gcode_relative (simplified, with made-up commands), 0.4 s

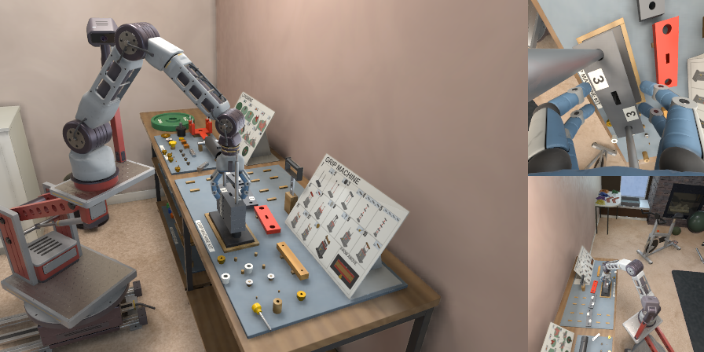R 833 100 166, 0 0 -100, 84 54 0, 68, tips 18 -42 146, 18 42 146, -18 43 147, -18 -42 146. Base. Camera 1455 -861 798, -41 80 -44, 88 47 4

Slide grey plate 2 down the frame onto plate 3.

G91 G1 X22.7 Y60.6 Z36.9 A0.0 B0.0 C-0.5 S75.4
M100 (thumb) 0.0 -2.7 -0.1
M100 (index) 0.0 3.4 0.0
M100 (middle) 0.0 3.0 0.0
M100 (ring) 0.0 -3.3 0.2
